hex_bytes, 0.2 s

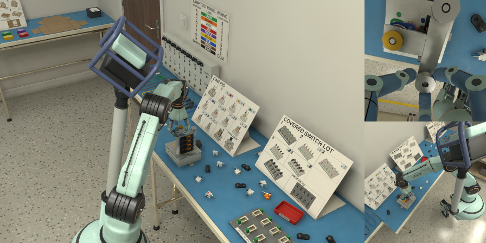R -28 1096 1558, -1 100 0, 22 0 -98, 29, tips 0 -22 147, 19 10 146, -20 11 146. Base. Camera 1284, 0 55 83, 100 1 0

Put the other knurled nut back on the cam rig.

800800800800800800C348007ED8008128138007EC80F802800800800
